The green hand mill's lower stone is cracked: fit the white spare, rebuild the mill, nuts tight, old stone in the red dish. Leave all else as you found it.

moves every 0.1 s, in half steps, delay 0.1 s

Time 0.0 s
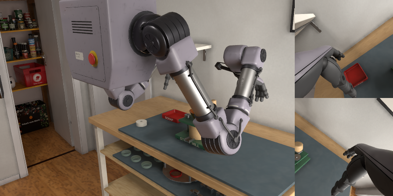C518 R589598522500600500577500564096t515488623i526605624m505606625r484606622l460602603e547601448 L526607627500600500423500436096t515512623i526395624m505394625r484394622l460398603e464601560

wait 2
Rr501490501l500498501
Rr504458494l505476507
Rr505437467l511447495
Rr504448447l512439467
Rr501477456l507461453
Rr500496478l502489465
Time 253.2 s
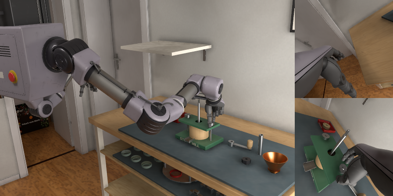C518 R562632554500600500529500596049t515515624i523579625m505579625r489540566l473538559e497592475 L401626678500600500443500418096t515512623i526395624m505394625r484394622l460398603e358620596

R500472500
R502444500
R502416500
R498396506500498500500
R491390514500496500500
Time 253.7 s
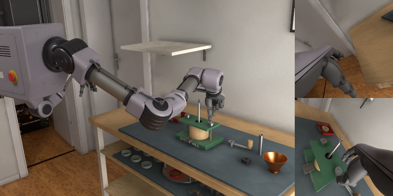C518 R562621554500600500529500596050t515515624i523579625m505579625r489540566l473538559e500587473 L401626678500600500443500418096t515512623i526395624m505394625r484394622l460398603e358620596

R476396529500490500500
R462410544500482502500
R451446559500474502500
R442482571500470500500
R440526573500470500500
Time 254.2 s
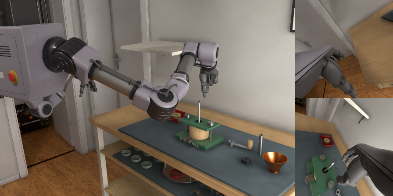C518 R553597564500600500515500599050t515515624i523579625m505579625r489540566l473538559e504586486 L401626677500600500443500418096t515512623i526395624m505394625r484394622l460398603e358620596

R444558567500472500500
R451582557498476502500
R457586550500480500500
R472580533500486500500
R489572513
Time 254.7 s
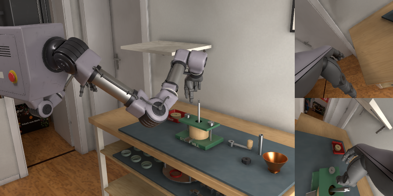C518 R541612579500600500494500600050t515515624i523579625m505579625r489540566l473538559e496599501 L401626678500600500443500418096t515512623i526395624m505394625r484394622l460398603e358620596

R498552502
R500532500
R500516500
hold
R502502500
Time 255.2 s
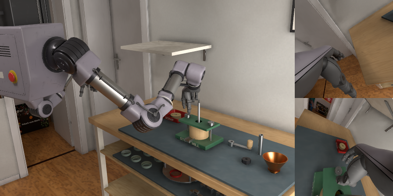C518 R539624581500600500492500600050t515515624i523579625m505579625r489540566l473538559e492604502 L401626678500600500443500418096t515512623i526395624m505394625r484394622l460398603e358620596

hold
R500500500
hold
hold
R500508500
R502518498
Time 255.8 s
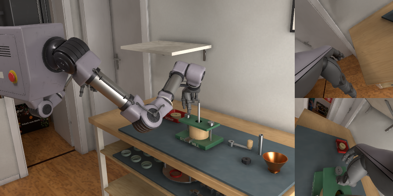C518 R539625581500600500492500600050t515515624i523579625m505579625r489540566l473538559e491604502 L401626678500600500443500418096t515512623i526395624m505394625r484394622l460398603e358620596

R500528498
R500530498
R500526500
R502518500
hold
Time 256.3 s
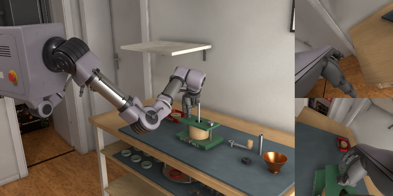C518 R540631580500600500492500600050t515515624i523579625m505579625r489540566l473538559e490606502 L401626678500600500443500418096t515512623i526395624m505394625r484394622l460398603e358620596

R500504500
hold
hold
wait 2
R500500506
R499500510
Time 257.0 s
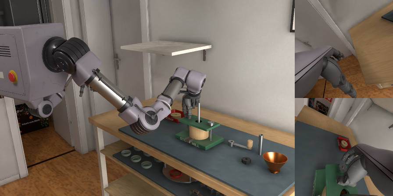C518 R540632581500600500492500600050t515515624i523579625m505579625r489540566l473538559e489606502 L401626677500600500443500418096t515512623i526395624m505394625r484394622l460398603e358620596

R499498512
R499498512
R499500512
R495500510
R492500508
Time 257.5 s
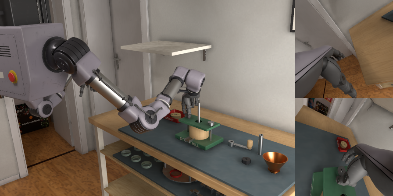C518 R539632583500600500492500600050t515514624i523579625m505579625r489540566l473538559e489606506 L401626678500600500443500418096t515512623i526395624m505394625r484394622l460398603e358620596

R490500507
R490500507
R489500509
R489500509t502504500
R489500509t502506500
